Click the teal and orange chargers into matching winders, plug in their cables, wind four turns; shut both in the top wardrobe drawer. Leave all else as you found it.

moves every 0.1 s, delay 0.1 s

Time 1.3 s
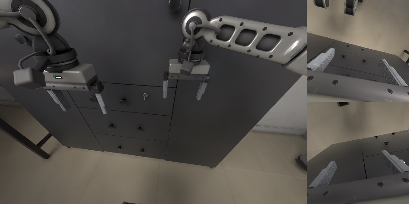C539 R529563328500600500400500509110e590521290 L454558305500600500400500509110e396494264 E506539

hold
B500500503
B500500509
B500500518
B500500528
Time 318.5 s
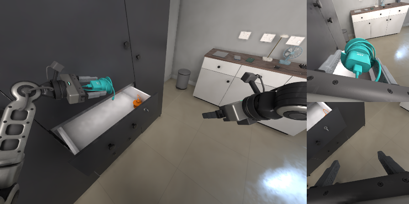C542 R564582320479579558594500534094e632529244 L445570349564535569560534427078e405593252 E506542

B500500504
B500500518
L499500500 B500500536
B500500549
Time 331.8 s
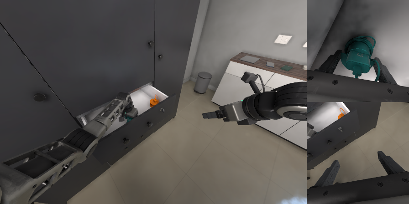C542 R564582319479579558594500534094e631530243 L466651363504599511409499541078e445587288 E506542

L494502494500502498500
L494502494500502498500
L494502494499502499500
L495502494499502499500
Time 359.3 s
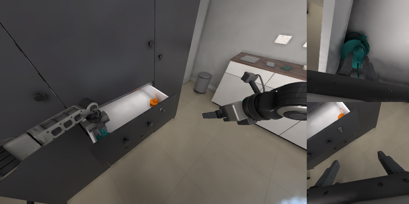C542 R564582319479579558594500534094e631530243 L429643334499600500569501572024e400580269 E506542

L500502500500481499500
L500502499500481499500
L500502499500481499500
L500502499500482499500
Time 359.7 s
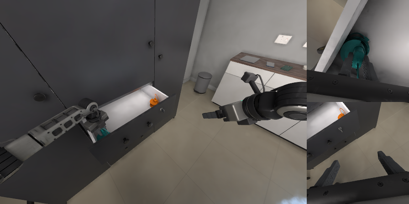C542 R564582319479579558594500534094e631530243 L429643335499600500544500590024e401581269 E506542

L500502499500482499500
L500502499500481499500
L500502499500481499500
L501502499500482499500
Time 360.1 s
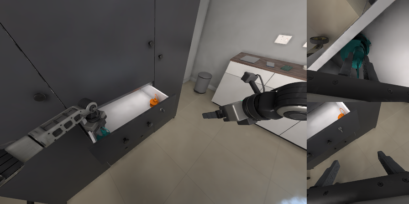C542 R564582319479579558594500534094e631530243 L428643335499600500521500598024e401582268 E506542

L501502499500483499500
L501502499500486499500
L500502499500490499500
L501502499500495499500
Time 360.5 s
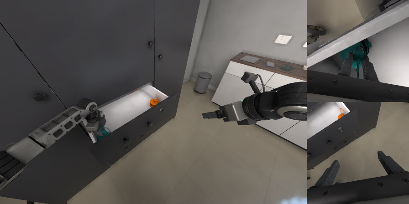C542 R564582319479579558594500534094e631530243 L428643335499600500496500600024e402583267 E506542

hold
hold
hold
L501503499500496499500
L501503498500491499500
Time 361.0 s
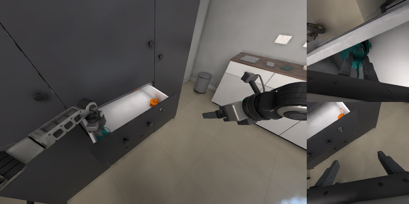C542 R564582319479579558594500534094e631530243 L428643334499600500493500600024e402583267 E506542

L502503498499487499500
L502503497499483499500
L502503498500481499500
L501503498500481499500e505508495
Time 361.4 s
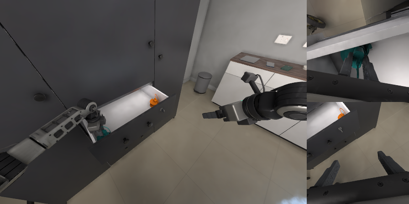C542 R564582319479579558594500534094e631530243 L428643334499600500474500597024e403584267 E506542

L501503499500482499500
L501503499501481499500
L501503499501481500500
L501503499501481500500
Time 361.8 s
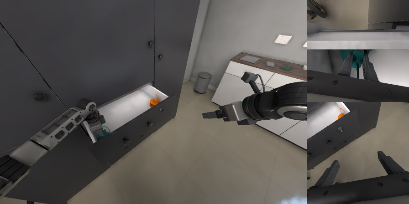C542 R564582319479579558594500534094e631530243 L427643334500600499452501588024e405587266 E506542

L502503500501481499500
L502503500501482499500
L501503500501485499500
L501503500501490500500
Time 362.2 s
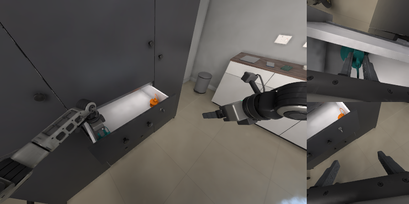C542 R564582319479579558594500534094e631530243 L427643333499600499429500571024e406588265 E506542

L501503500501495500500
hold
hold
hold
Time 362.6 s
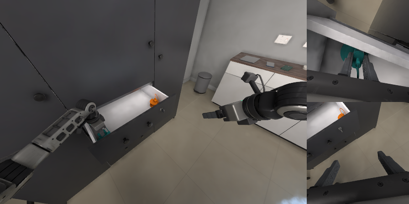C542 R564582319479579558594500534094e631530243 L427643333499600499421500561024e406589264 E506542

L500500500500500500500
hold
hold
hold
L500500500500500500500
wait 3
L500500500500500500520
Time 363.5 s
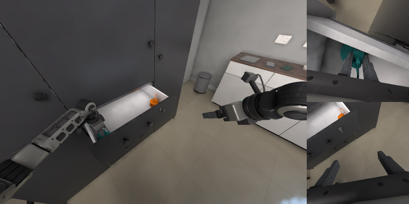C542 R564582319479579558594500534094e631529243 L427643332499600499421500561024e406589264 E506542

hold
hold
hold
L500498501
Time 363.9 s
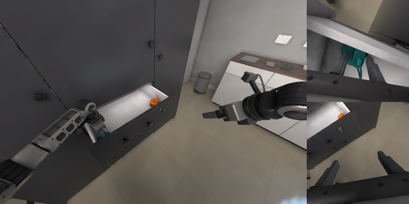C542 R564582319479579558594500534094e631529243 L427643332499600499421500561044e406589264 E506542

L501490501501500500500
L501479501
L501466500
L501459500500500499540
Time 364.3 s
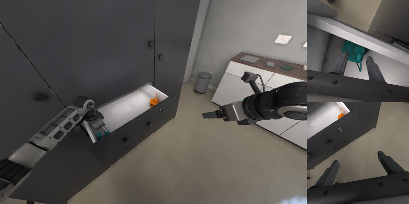C542 R564582319479579558594500534094e631529243 L427637333499600500421500561044e405588264 E506542

L500464500500500500540
L500475500500505500540
L500488500500524500514
L499496500500543500500
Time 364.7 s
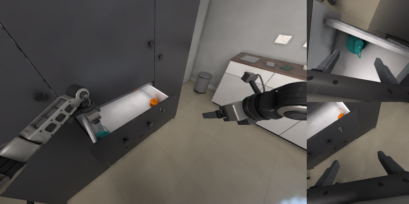C542 R564582319479579558594500534094e631529243 L428623333500600500426500567091e403584267 E506542

L500500500499551500500
L500500500499552500500
L500501500500552499500
L500500500500552499500
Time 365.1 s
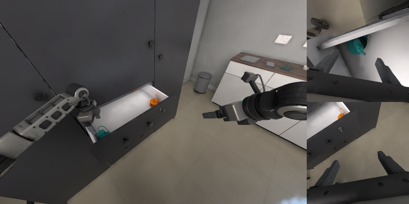C542 R564582319479579558594500534094e631529243 L427623333499600500492500600091e398579268 E506542

L500500500500552500500
L500500501500552500500
L500500500500553500500
L500500500500553500500
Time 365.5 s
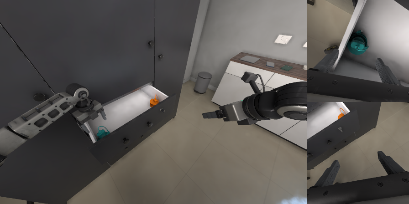C542 R564582319479579558594500534094e631529243 L428623333500600500564500577091e395574269 E506542

L501500500500552499500e497495501
L500500500500552500460
L499500500500552500460
L500500500500552500460
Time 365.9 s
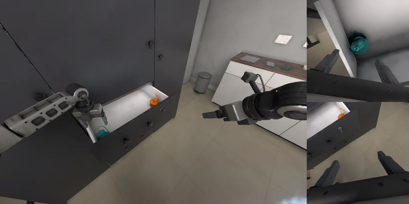C542 R564582319479579558594500534094e631529243 L428623333499600500600501509073e393571269 E506542

L500500500500552500486
L500502501500548499500
L501511502500529499500
L502520502500510500500
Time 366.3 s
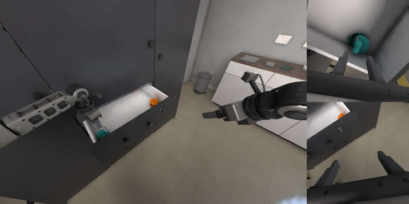C542 R564581319479579558594500534094e631529243 L427624333500600500581500441044e392567270 E506542

L503524503
L503521503
L502512501
hold
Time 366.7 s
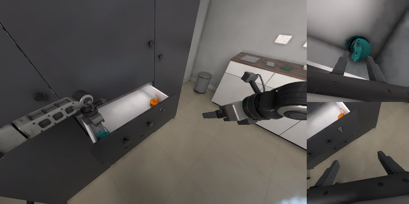C542 R564581319479579558594500534094e631529243 L429633334500600500579500438044e394571271 E506542

hold
L499500500
L498506500500500499500
L496513499501500497500
L496517498502501497500
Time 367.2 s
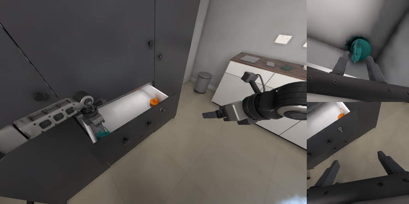C542 R564582319479579558594500534094e631529243 L428634334500600500579500439044e395571271 E506542

L496517499501501497500
L498515500
L500512500
L500507500501500500500
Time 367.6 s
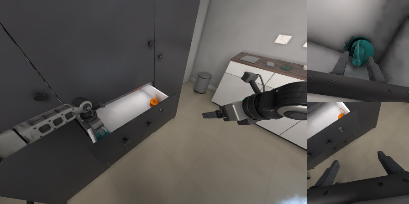C542 R564581319479579558594500534094e631529243 L427640334505600501578497438044e394573269 E506542

hold
hold
L500500500500500500460
L500500500500500500460
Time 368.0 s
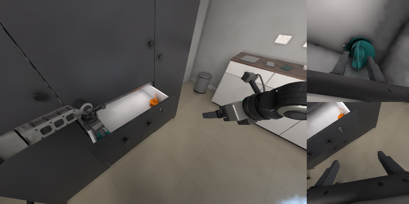C542 R564581319479579558594500534094e631529243 L427643334505600502578498438044e395573268 E506542

L500500500500500500474
hold
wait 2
L502499501499502502500
L504498503498505504500
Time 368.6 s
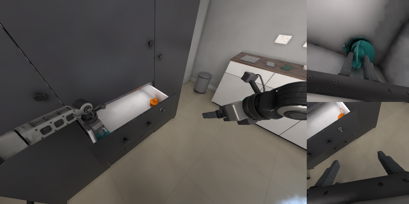C542 R564582319479579558594500534094e631529243 L427643334505600502578498438024e395573268 E506542

L505498503499509504500
L504498502500511502500
L503498501500514501500
L502499501499517500500
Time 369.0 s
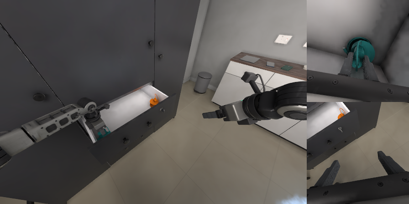C542 R564582319479579558594500534094e631529243 L429642335500600500570500429024e397574271 E506542

L502500501499519500500
L502499501500519500500
L502499500500518500500
L501499500500518500500
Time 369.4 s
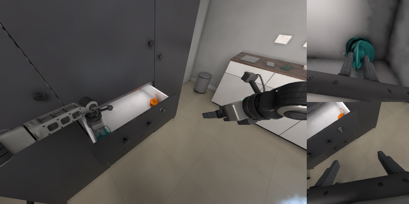C542 R564581319479579558594500534094e632529243 L430642335500600500549500413024e397573272 E506542

L501499500500518500500
L501499500500518500500
L501499500500518500500
L501499500500518499500
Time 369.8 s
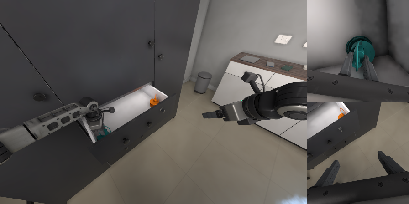C542 R564581319479579558594500534094e632529243 L430642335499600500523500403024e397572273 E506542

L501500500500518499500
L501500499500519500500
L501499499500519501500
L501499499500518500500
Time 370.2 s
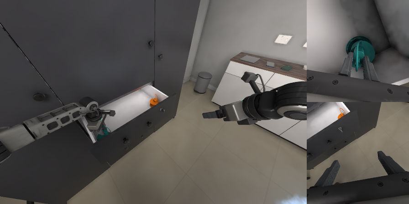C542 R564582319479579558594500534094e632529243 L430642335500600500495500400024e396571273 E506542

L501499499500518500500
L501499500500518500500
L501500500500518500500
L501500499500518500500
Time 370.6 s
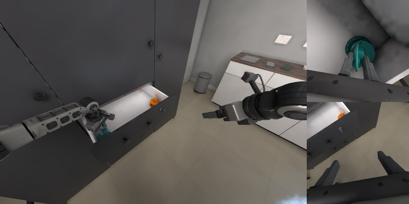C542 R564581319479579558594500534094e632529243 L431642335500600500468500405024e396570274 E506542

L501500499500518500500
L501499499500518500500
L500499499500518500500
L500499499500518500500
